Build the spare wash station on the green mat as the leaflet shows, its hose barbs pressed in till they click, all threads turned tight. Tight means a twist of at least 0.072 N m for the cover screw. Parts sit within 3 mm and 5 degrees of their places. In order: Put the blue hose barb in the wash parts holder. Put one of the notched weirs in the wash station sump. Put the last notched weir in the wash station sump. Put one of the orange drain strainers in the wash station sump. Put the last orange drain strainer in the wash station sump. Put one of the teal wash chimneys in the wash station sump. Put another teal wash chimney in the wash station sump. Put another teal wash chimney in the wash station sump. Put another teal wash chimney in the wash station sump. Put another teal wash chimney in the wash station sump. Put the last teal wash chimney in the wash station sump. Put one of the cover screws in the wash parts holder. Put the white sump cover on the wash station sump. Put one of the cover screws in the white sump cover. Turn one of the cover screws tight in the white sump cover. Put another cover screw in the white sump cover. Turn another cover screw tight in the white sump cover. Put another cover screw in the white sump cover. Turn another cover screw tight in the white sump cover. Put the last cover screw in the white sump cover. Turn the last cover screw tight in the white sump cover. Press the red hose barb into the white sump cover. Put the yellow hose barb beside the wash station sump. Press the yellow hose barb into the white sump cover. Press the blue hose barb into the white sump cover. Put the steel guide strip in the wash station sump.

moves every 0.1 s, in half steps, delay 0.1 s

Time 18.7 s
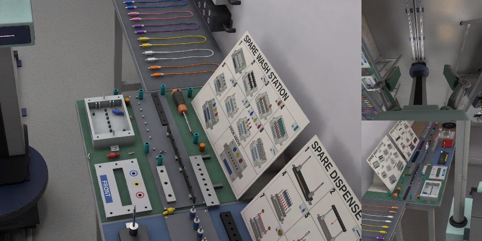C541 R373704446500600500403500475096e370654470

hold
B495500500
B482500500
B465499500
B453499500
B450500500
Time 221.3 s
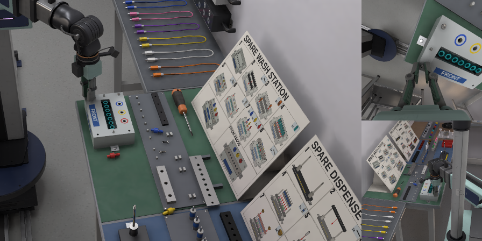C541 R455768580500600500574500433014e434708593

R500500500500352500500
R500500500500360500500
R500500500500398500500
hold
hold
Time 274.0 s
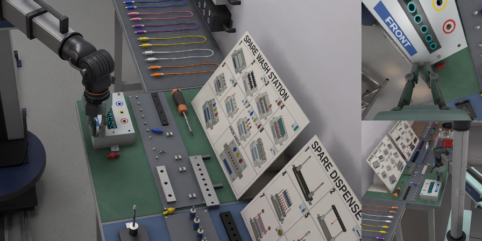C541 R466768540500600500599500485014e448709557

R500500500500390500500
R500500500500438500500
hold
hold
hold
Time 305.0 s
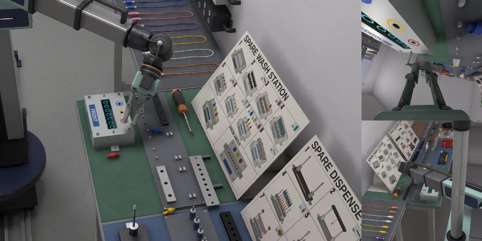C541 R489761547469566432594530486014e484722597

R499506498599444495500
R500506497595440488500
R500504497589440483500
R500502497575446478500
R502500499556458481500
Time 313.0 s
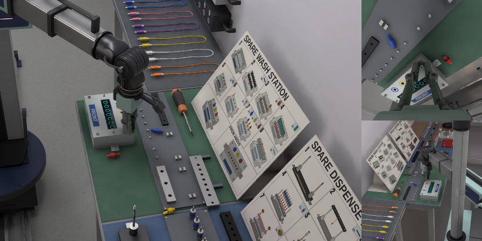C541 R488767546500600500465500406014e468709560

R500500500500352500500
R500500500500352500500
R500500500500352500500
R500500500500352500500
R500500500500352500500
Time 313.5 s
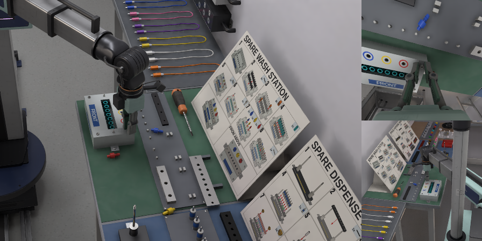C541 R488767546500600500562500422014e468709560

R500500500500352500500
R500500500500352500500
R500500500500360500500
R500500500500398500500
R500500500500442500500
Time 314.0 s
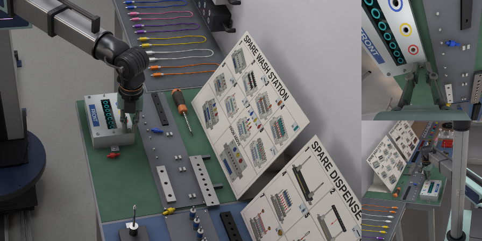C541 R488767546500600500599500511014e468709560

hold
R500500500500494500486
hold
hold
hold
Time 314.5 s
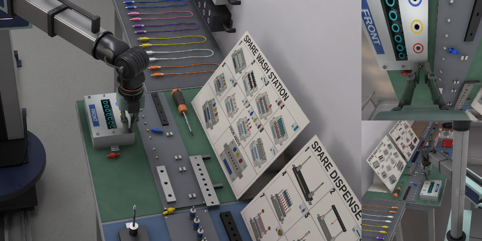C541 R488767546500600500596500527008e468709560

hold
hold
hold
hold
R500500500500546500500
R500500500500590500500
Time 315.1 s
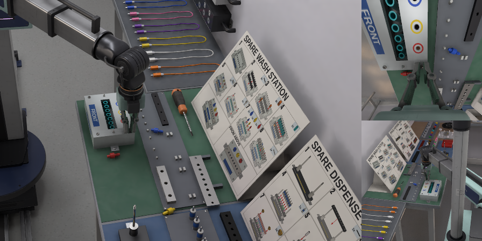C541 R488767546500600500597500526007e468709560

R500500500500628500500
R500500500500642500500
R500500500500646500500
R500500500500648500500
R500500500498648501500
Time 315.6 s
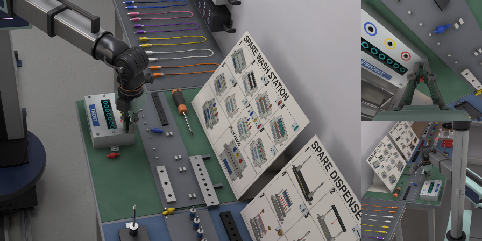C541 R488767546500600500582500442007e468709560

R500500500498648501500
R500500500500648500500
R500500500500648500500
R500500500500648500500
R500500500500646500500
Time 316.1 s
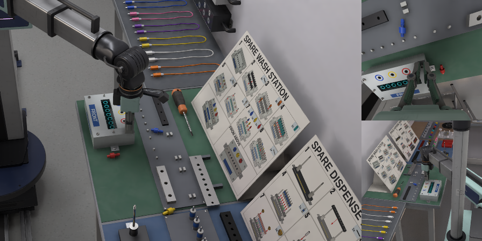C541 R488767546500600500493500400007e468709560

R500500500500646500500
R500500500500648500500
R500500500500648500500
R500500500500648500500
R500500500500648500500
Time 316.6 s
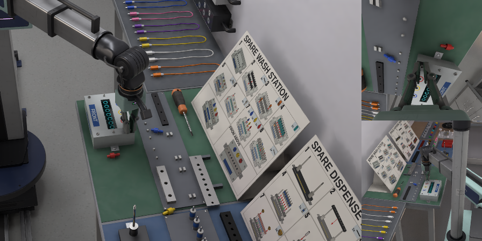C541 R488767546500600500411500454007e468709560

R500500500500648500500
R500500500500648500500
R500500500500648500500
R500500500500648500500
R500500500500648500500
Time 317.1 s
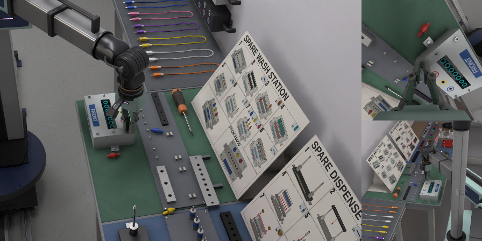C541 R488767546500600500415500553007e468709561

R500500500500648500500
R500500500500648500500
R500500500500648500500
R500500500500640500510
R500500500500602500506
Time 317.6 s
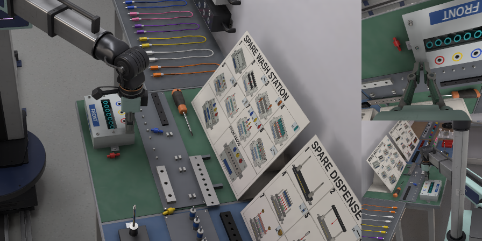C541 R488768546500600500501500600007e468709560

R500500500500558500500
hold
hold
hold
hold
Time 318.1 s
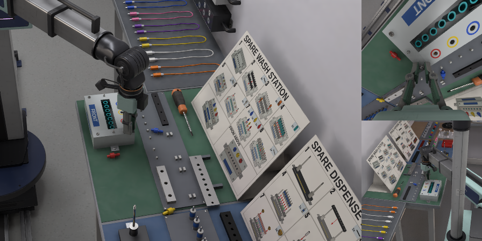C541 R488768546500600500535500594014e468709560

R500500500500454500500
R500500500500408500500
R500500500500372500500
R500500500500358500500
R500500500500354500500
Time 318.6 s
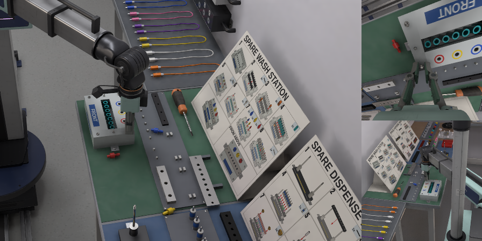C541 R488768546500600500489500599014e468709560

R500500500500352500500
R500500500500352500500
R500500500500352500500
R500500500500352500500
R500500500500352500500
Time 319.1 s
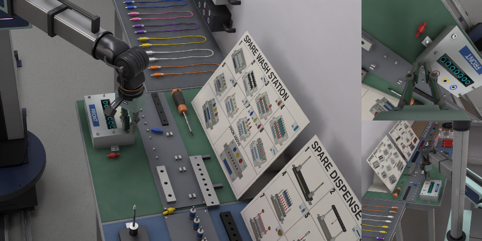C541 R488768546500600500409500542014e468709561

R500500500500352500500
R500500500500352500500
R500500500500352500500
R500500500500352500500
R500500500500352500500
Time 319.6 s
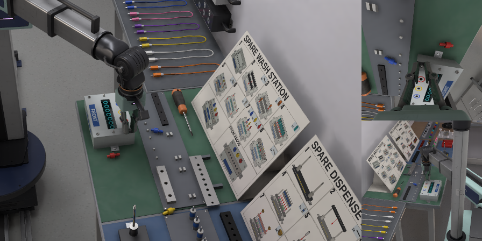C541 R488768546500600500417500444014e468709560

R500500500500352500500
R500500500500352500500
R500500500500354500500
R500500500500354500500
R500498500500352500500
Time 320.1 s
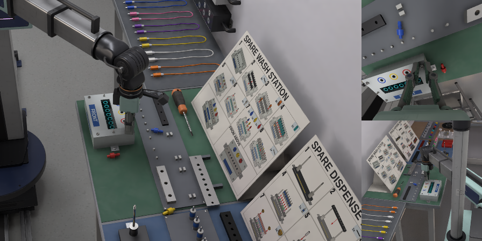C541 R488768546500600500505500400014e468709560

R500498500500352500500
R500500500500352500500
R500500500500352500500
R500500500500352500500
R500500500499352498500
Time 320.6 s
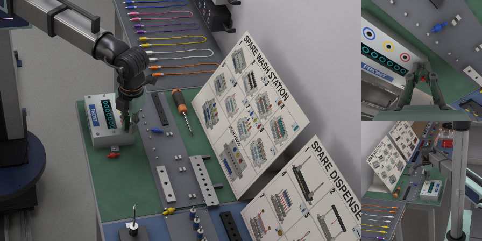C541 R488767546500600501588501453014e468709560

R500500500499360498500
R500500500500398500500
R500500500500442500500
hold
R500500500500494500486
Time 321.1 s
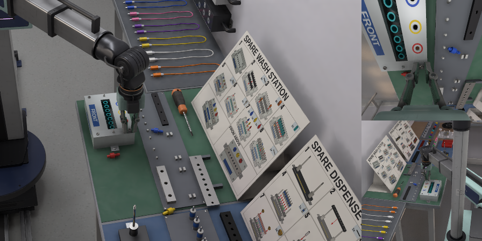C541 R488767546500600500597500525014e468709560

hold
R500500500500500500500
hold
hold
hold
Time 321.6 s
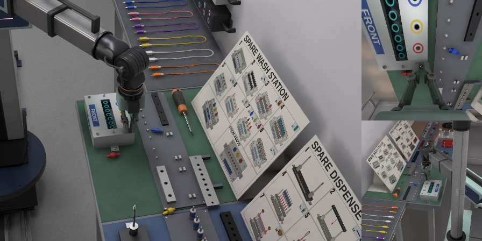C541 R488767546500600500596500527007e468709560

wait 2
R500500500500546500500
R500500500500592500500
R500500500500628500500
R500500500500642500500
R500500500500646500500
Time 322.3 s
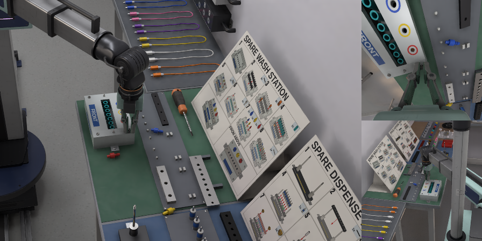C541 R488767546500600500599500489007e468709560

R500500500500648500500
R500500500500648500500
R500500500500648500500
R500500500500648500500
R500500500500648500500
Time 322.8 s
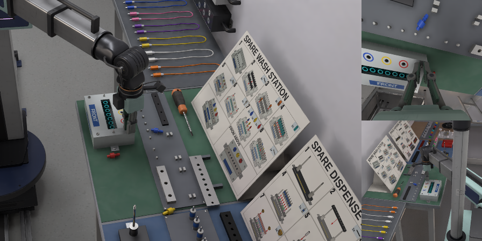C541 R488767546500600500543500410007e468709560

R500500500501646502500
R500500500501646502500
R500500500501648502500
R500500500500648500500
R500500500500648500500
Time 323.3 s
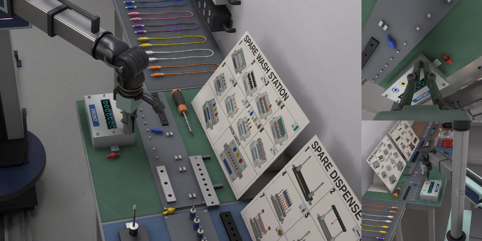C541 R488767546500600500445500416007e468709560

R500500500500648500500
R500500500500648500500
R500500500500648500500
R500500500500648500500
R500500500500648500500
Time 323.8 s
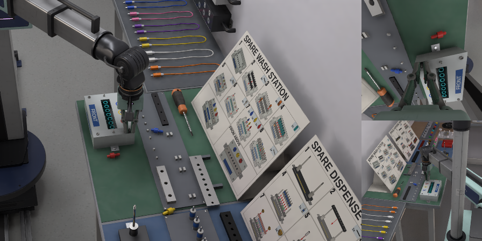C541 R488767546500600500400500504007e468709560

R500500500500648500500
R500500500500648500500
R500500500500648500500
R500500500500648500500
R500500500500648500500
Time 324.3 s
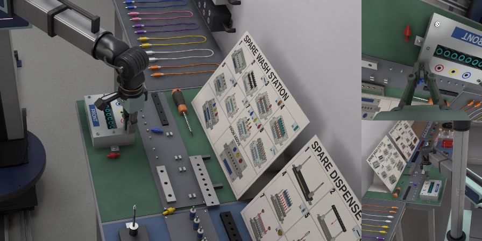C541 R488768546500600500452500588007e468709560

R500500500500640500510
R500500500500602500507
R500500500500558500500
hold
hold
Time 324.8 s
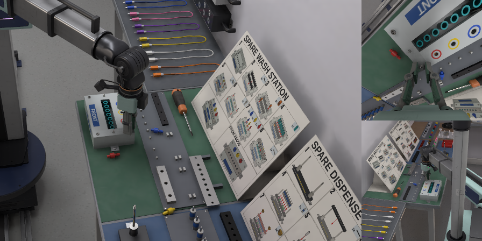C541 R488767546500600500533500595014e468709560

hold
hold
R500500500500454500500
R500500500500408500500
R500500500500372500500
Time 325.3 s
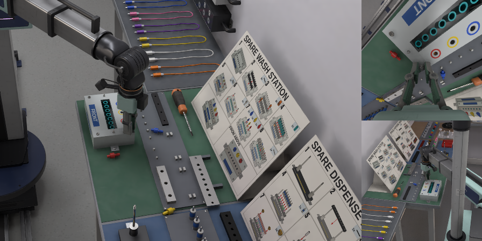C541 R488768546500600500531500595014e468709560

R500500500500358500500
R500500500500354500500
R500500500500352500500
R500500500500352500500
R500500500500352500500
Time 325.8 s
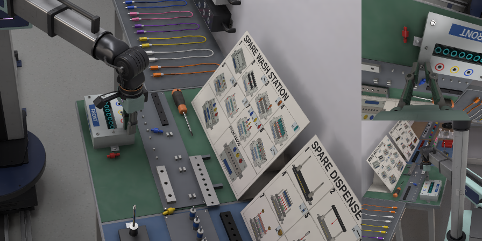C541 R488768546500600500441500581014e468709560

R500500500500352500500
R500500500500352500500
R500500500500352500500
R500500500500352500500
R500500500500352500500
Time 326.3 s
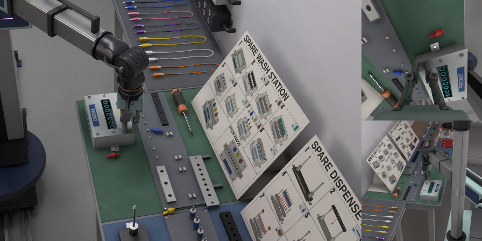C541 R488768546500600500400500492014e468709560

R500500500500352500500
R500500500500352500500
R500500500500352500500
R500500500500352500500
R500500500500352500500
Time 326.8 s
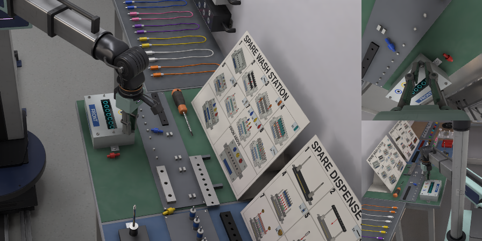C541 R488768546500600500456500410014e468709560

R500498500500352500500
R500498500500354500500
R500500500500354500500
R500500500500352500500
R500500500500352500500
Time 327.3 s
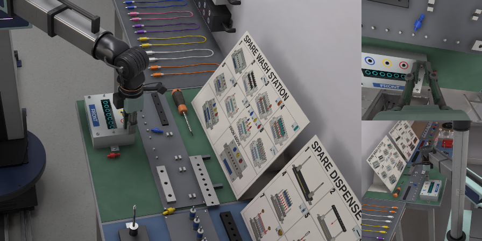C541 R488767546500600500554500416014e468709560

R500500500500352500500
R500500500499352498500
R500500500500360500500
R500500500500398500500
R500500500500442500500
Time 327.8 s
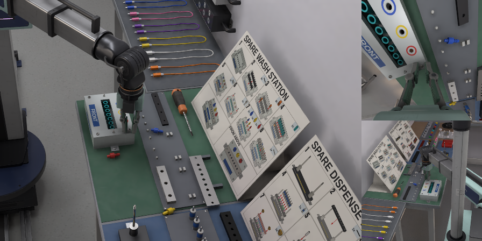C541 R488767546500600500600500502014e468709560

hold
R500500500500494500485
hold
R500500500500500500500
hold
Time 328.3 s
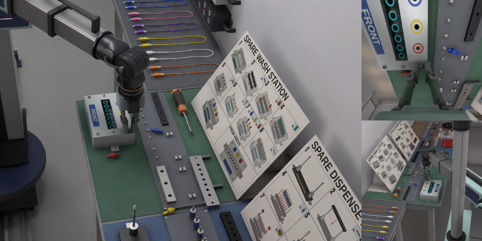C541 R488767546500600500596500527008e468709560

hold
hold
R500500500500546500500
R500500500500592500500
R500500500500628500500
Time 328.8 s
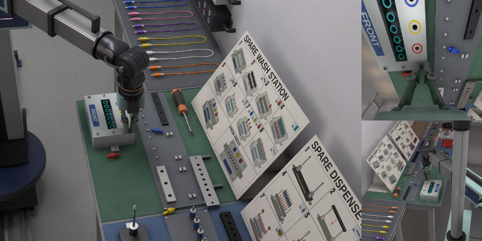C541 R488767546500600500599500516007e468709560

R500500500500642500500
R500500500500646500500
R500500500500648500500
R500500500500648500500
R500500500500648500500
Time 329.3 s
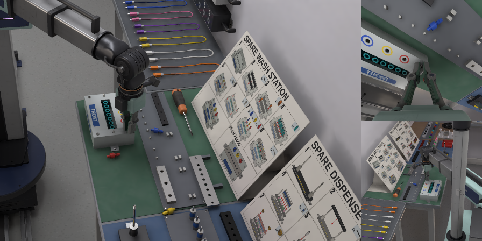C541 R488767546500600500568500427007e468709560

R500500500500648500500
R500500500500646500500
R500500500500646500500
R500500500500648500500
R500500500500648500500
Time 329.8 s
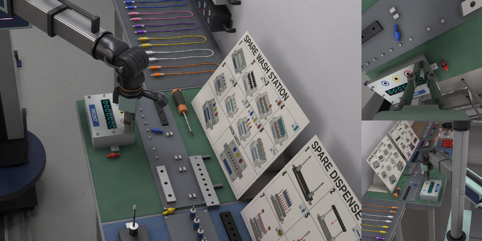C541 R488767546500600500473500404007e468709560

R500500500500648500500
R500500500500648500500
R500500500500648500500
R500500500500648500500
R500500500500648500500
